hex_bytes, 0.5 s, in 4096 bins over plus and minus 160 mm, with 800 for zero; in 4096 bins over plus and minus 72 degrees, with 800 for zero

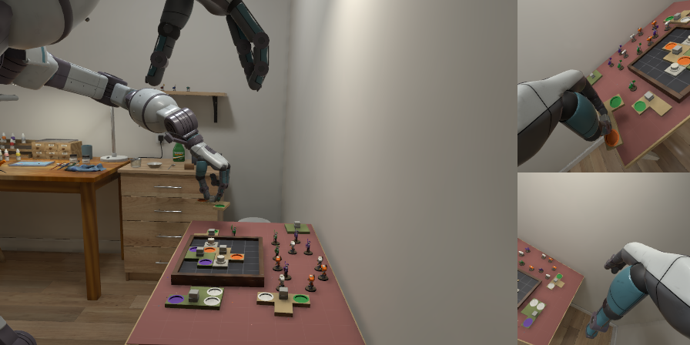R -78 -33 530, 0 100 0, 100 0 1, 119, tips 21 -14 152, 30 130 154, 6 130 155. L -137 300 1127, 0 100 1, -98 0 18, 4, tips 21 -39 153, 24 -74 155, 9 -54 87. Base. Camera 1181, 1 19 98, 100 -3 0

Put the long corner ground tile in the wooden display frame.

800800800800800800000800800800800800800800800800B9670376F800806BC7FE8800800800800800800800800800800800800
